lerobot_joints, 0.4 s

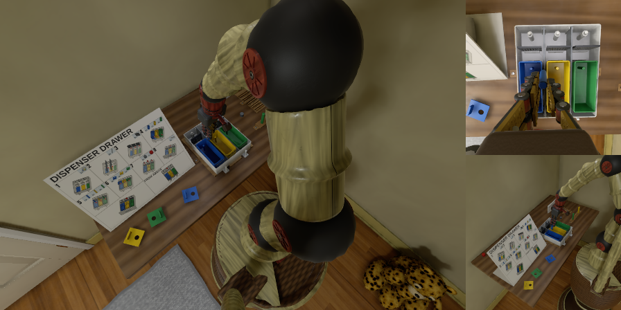R joints 17 -10 35 116 7 28 -25, 461 -115 158, 21 0 -98, 3 -100 1, 13. Torso joints 203. Base. Camera 24 148 857, 37 -32 -87, -66 -75 0
{"j1.pos": 17.3, "j2.pos": -10.4, "j3.pos": 34.6, "j4.pos": 115.9, "j5.pos": 7.4, "j6.pos": 28.1, "j7.pos": -25.4, "grip.pos": 10, "t1.pos": 203.2, "forward.pos": 0.0, "left.pos": 0.0, "turn_left.pos": 0.0}

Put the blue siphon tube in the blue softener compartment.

{"j1.pos": 13.3, "j2.pos": -11.1, "j3.pos": 35.5, "j4.pos": 117.3, "j5.pos": 8.6, "j6.pos": 25.0, "j7.pos": -21.4, "grip.pos": 0, "t1.pos": 203.2, "forward.pos": 0.1, "left.pos": 0.1, "turn_left.pos": 0.0}
